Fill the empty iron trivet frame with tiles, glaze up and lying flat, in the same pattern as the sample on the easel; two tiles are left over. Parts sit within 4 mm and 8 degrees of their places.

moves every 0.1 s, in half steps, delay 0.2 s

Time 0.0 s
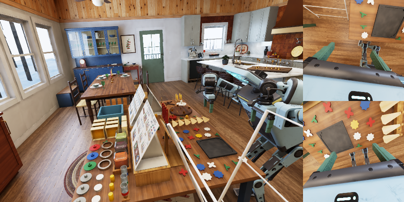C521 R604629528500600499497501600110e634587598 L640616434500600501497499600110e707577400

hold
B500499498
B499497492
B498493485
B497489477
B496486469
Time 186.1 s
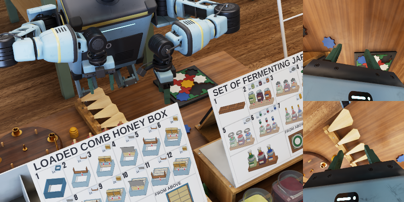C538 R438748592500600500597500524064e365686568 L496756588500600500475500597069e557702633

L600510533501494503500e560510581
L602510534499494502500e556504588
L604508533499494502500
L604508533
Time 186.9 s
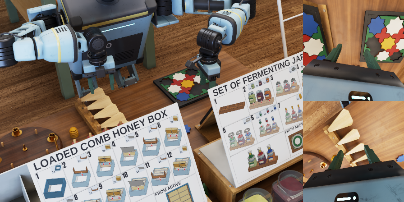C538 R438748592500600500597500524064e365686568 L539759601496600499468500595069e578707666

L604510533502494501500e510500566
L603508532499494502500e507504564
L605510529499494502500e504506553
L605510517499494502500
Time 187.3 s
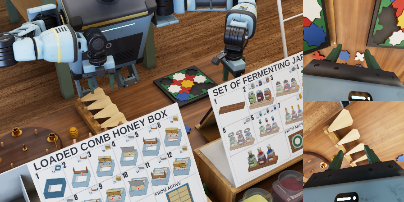C538 R438748592500600500597500524064e365686568 L561762609495600498464500593069e582708683

L594512482501494503500
L580510444500494500500
L560512417500494500500
L544510405499494502500e483500397
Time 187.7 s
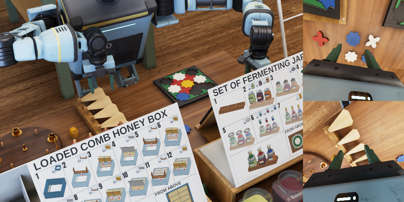C538 R438748592500600500597500524064e365686568 L583764608492600497459500591069e583710688

L532508409e477498402
L526506422498496499500e474500415
L519504444
L512502463
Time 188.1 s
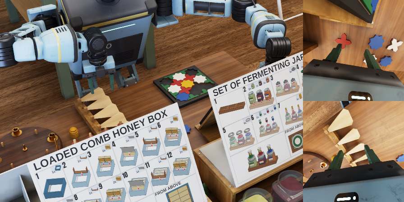C538 R438748592500600500597500524064e365686568 L593766590491600497456499590069e579710668

L503502481
hold
L499500497
hold
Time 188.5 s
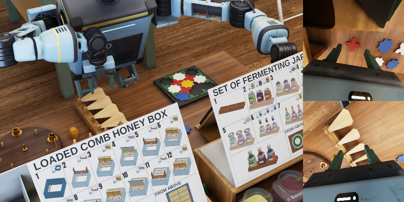C538 R438748592500600500597500524064e365686568 L595766583491600496455500589069e575711658

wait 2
L498522499500498500500
L499542497
L501542498
L501526498
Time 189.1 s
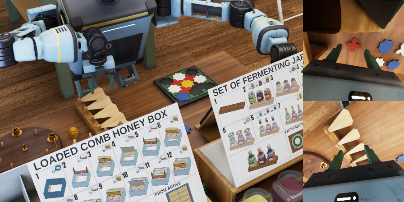C538 R438748592500600500597500524064e365686568 L595768582492600496455500589069e575711658

L500516500
L500514500
hold
hold
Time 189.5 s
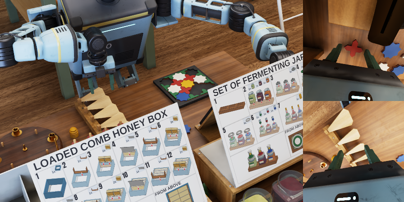C538 R438748592500600500597500524064e365686568 L595775582492600496454500589069e575714657

L500500500500500500488
hold
hold
hold
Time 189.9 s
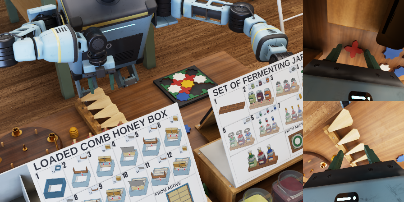C538 R438748592500600500597500524064e365686568 L595776582492600496454500589066e575715657

hold
L500500500500500500497
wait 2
L500478500
L497458505
L485450535500498500500
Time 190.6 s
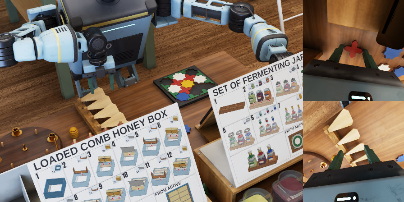C538 R438748592500600500597500524064e365686568 L595776582492600496454500589060e575715657

L471456567e531476586
L458472589e531482608
L443490594499498502500e525494610
L426500583e515500595
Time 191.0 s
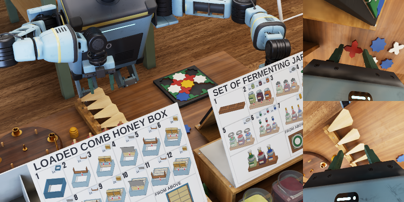C538 R438748592500600500597500524064e365686568 L591766592492600496454500589060e579711667

L409500568e508502574
L398500556502498501500e504500550
L395500549
L394500547501498503500
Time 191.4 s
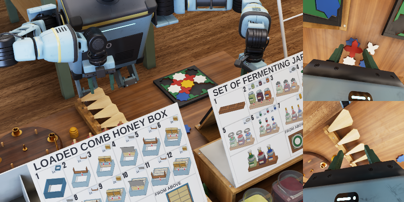C538 R438748592500600500597500524064e365686568 L574765609492600495453501588060e582710687

L393500546499498502500
L392502547
L394500544501498503500
L406502540
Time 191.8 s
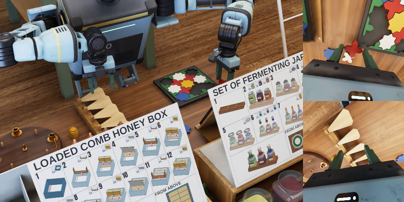C538 R438748592500600500597500524064e365686568 L551765619493600495451501587060e583710694

L422506533
L446510522
L468514513e499498487
L487510506
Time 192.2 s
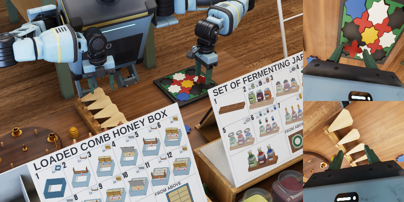C538 R438748592500600500597500524064e365686568 L533766627492600495451500587060e583711692

L496504502
hold
L500500500
hold
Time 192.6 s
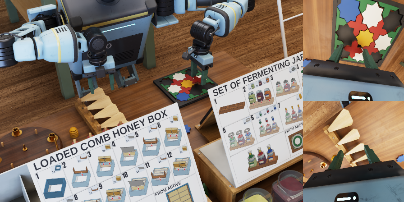C538 R438748592500600500597500524064e365686568 L530768629492600495451500587060e583711691

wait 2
L498508499
L498514499
L498514496
L497510493
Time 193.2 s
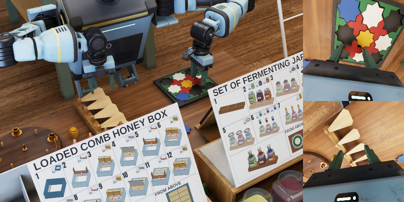C538 R438748592500600500597500524064e365686568 L530769628492600496451500587060e583711691

L498508496
L500508500
L500508500
L500506500
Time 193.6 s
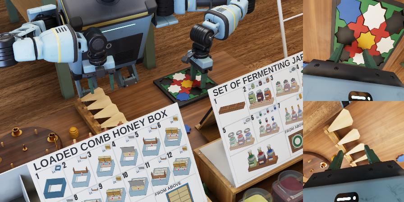C538 R438748592500600500597500524064e365686568 L529771628492600496451500587060e583712689

hold
hold
hold
L500500500500500500505
hold
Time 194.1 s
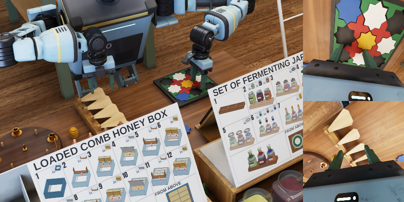C538 R438748592500600500597500524064e365686568 L529772628492600496451500587060e583712689

hold
hold
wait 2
L500480500
L502456501501500498500
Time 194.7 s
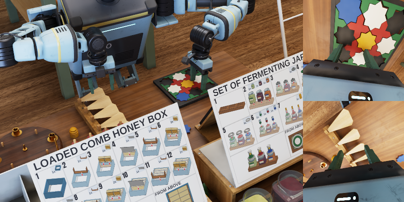C538 R438748592500600500597500524064e365686568 L529772628492600496451500587065e583712689

L502438501503500492500
L502432501506500487500
L503444499506500490500
L503464499504500493500
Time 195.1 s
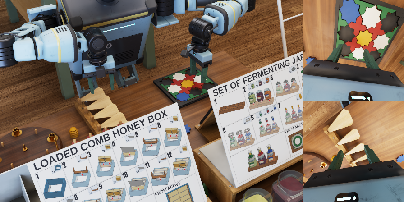C538 R438748592500600500597500524064e365686568 L530762628496600497451501587065e583710689

L502484501
hold
L500500500
hold
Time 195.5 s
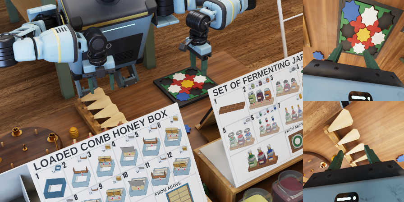C538 R438748592500600500597500524064e365686568 L530755628500600499451500587065e582706685

hold
B499496503
B496488509
B494480515
L496498500501500498500 B493474520
B491470524
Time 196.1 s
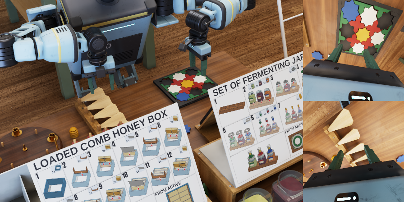C538 R438748592500600500597500525064e365686567 L529756629500600499450500586065e580706686

B491469525
B491470524
B492472522
L500500500 B493477518
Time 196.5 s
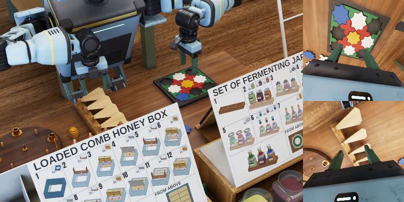C538 R431748591500600500595500532064e360686561 L519755634500600500444500583065e567706694

B495484513
B498492507
hold
hold
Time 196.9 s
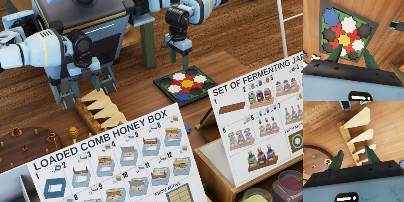C538 R425748589500600500593500537064e356686556 L511755638500600500439500580065e555706701

hold
hold
hold
hold
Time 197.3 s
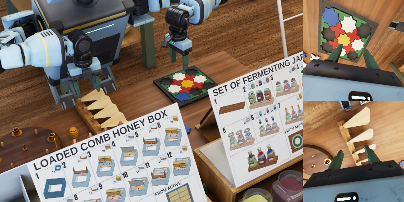C538 R426748589500600500593500537064e357686555 L511755638500600500439500579065e555706701

L504500498500500500505
L517502492500498500500
L536506485500496500500
L562512473500494500500
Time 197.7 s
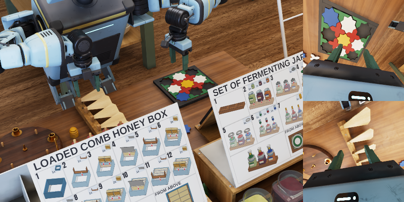C538 R425748589500600500593500537064e357686555 L511755638500600500439500579067e555706701

L580514463500492500500
L592516456500490500500
L596516457501490498500
L597516455501490498500
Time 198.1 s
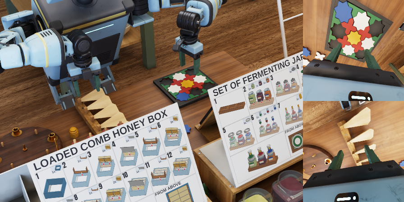C538 R425748589500600500593500537064e357686555 L524757632500600500436500577070e555708702

L597516455498490499500e501498477
L597516455498488499500
L597514455499488497500
L596516454501490498500
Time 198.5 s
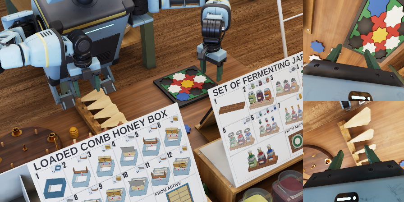C538 R425748589500600500593500537064e357686555 L545761622499600500430499571070e555709698

L593516455500492500500
L581512462498492499500
L568510467499492497500
L548506476499494497500
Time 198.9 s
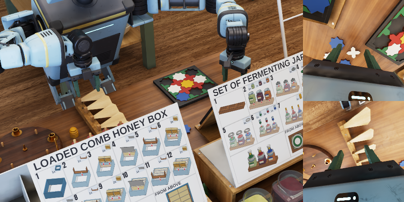C538 R425748589500600500593500537064e357686555 L566764613499600501424499566070e555710688

L530504483
L514502492
hold
hold
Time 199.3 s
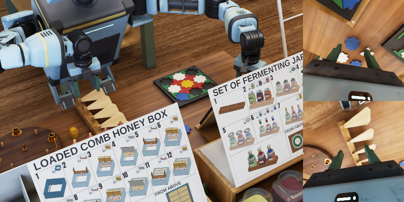C538 R425748589500600500593500537064e357686555 L577766607500600500422500562070e553711681

hold
hold
L501522498500498500500e499504497
L501544498e498510499
L501542498
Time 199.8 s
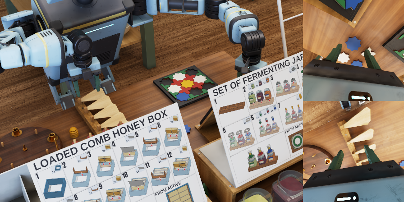C538 R425748589500600500593500537064e357686555 L577766607500600500422500562070e553712680

L501526498
L500516500
L499514502
hold
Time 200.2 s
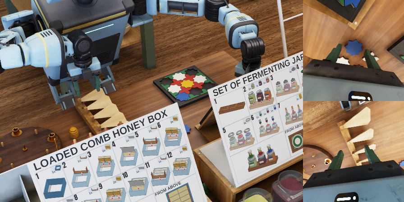C538 R425748589500600500593500537064e357686555 L578774607500600500421500561070e553714679

L500504500
L500500500500500500488
hold
hold
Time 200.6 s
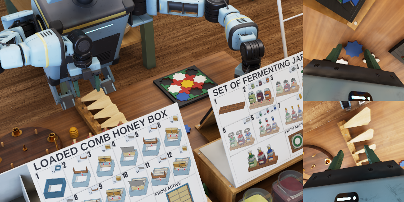C538 R425748589500600500593500537064e357686555 L578776607500600500421500561070e553715679

hold
hold
L500500500500500500497
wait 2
L500480500
L494460501
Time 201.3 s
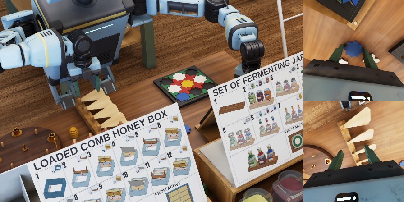C538 R425748589500600500593500537064e357686555 L578776607500600500421500561060e553715679

L470450514500508500500
L441454529500518500500
L420470539499524502500
L407490545499528502500e506490561
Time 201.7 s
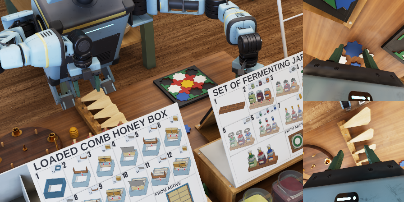C538 R425748589500600500593500537064e357686555 L573768609500600500424500565060e554712682

L403500548500528500500
L406500547502528501500
L417502542502524501500
L431506534501520503500
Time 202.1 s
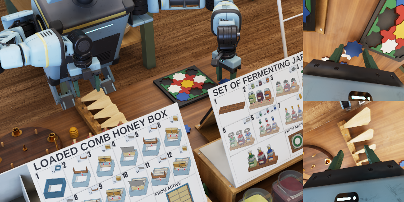C538 R425748589500600500593500537064e356686555 L554765619501600499438501579060e555710695

L453512522501514503500
L474514512501508503500
L490510505
hold
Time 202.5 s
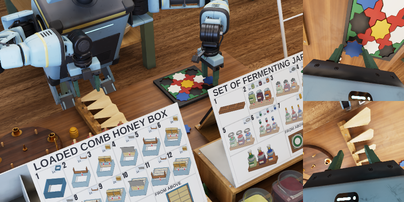C538 R425748589500600500593500537064e356686555 L541767625500600500449500586060e555711701

hold
hold
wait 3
L500508500
L499516497501502498500
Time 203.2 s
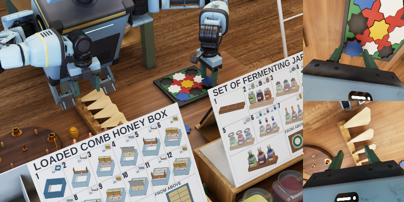C538 R425748589500600500593500537064e357686555 L540768626499600500450500586060e555712701

L499514494
L498508492
L499508494
L499508497
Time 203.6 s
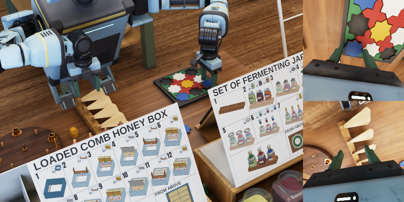C538 R425748589500600500593500537064e357686555 L540770625500600501450500587060e555712700

L500508500
L500508500
L500506500
hold
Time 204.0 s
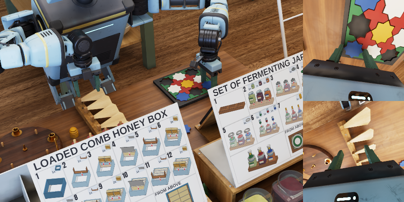C538 R425748589500600500593500537064e357686555 L540772624500600500450500587060e555713699

hold
hold
L499500502500500500505
hold
L500500500
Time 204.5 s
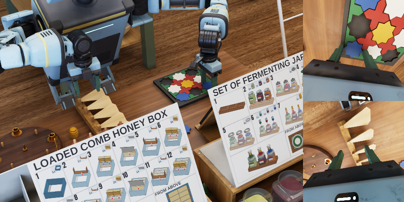C538 R425748589500600500593500537064e357686555 L540773624500600500450500587060e555713699

hold
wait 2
L506482502500494500500
L519468503500486500505
L551472509498462499500
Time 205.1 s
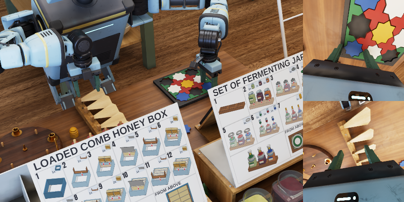C538 R425748589500600500593500537064e357686555 L540773624500600500450500587065e555713699

L585486516498438499500e499488528
L603494521500426500500
L606498520500422500500
L607500518500420500500
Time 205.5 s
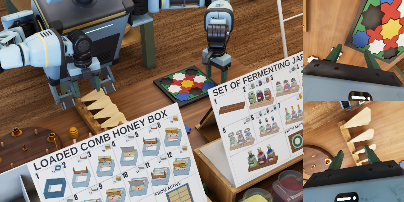C538 R425748589500600500593500537064e357686555 L550767626500600500428500570070e555711703

L604502519499422497500
L594504517499432497500
L574506514501446498500
L547512508500464500500
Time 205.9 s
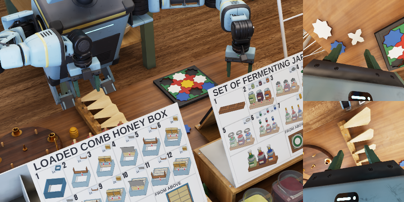C538 R425748589500600500593500537064e356686555 L574767630500600500402500517070e555711705

L524516503498482499500
L509510501499494497500
hold
hold
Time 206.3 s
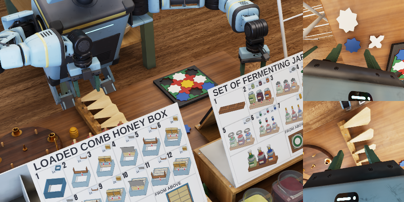C538 R425748589500600500593500537064e356686555 L585770632499600500401499488070e555712703

L500500500
hold
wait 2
L500516500e500496500
L502532501500498500500
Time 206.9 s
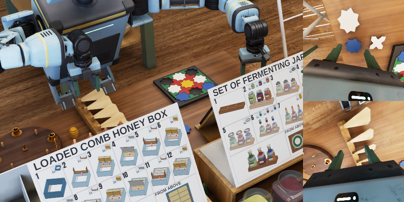C538 R425748589500600500593500537064e357686555 L585770632500600500401500488070e555713703

L502530501
L499520502
L500510500
hold
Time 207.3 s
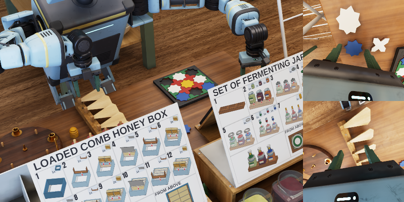C538 R425748589500600500593500537064e357686555 L586775632500600500401500487070e555713703

hold
L500500500500500500487
hold
hold
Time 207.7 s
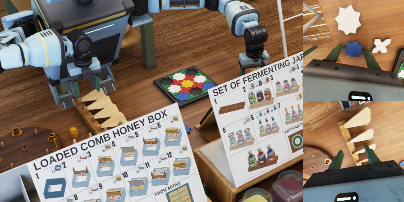C538 R425748589500600500593500537064e357686555 L586776632500600500401500487070e555713703

hold
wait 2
L500480500
L494460501
L467450510500506500500
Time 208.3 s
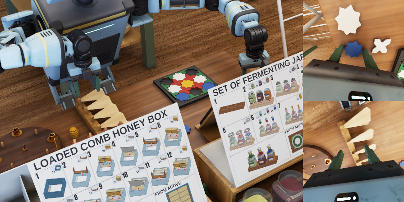C538 R425748589500600500593500537064e357686555 L586776632500600500401500487060e555713703

L438454520500512500500
L415470526500516500500
L402488530501518503500
L396498533501518503500
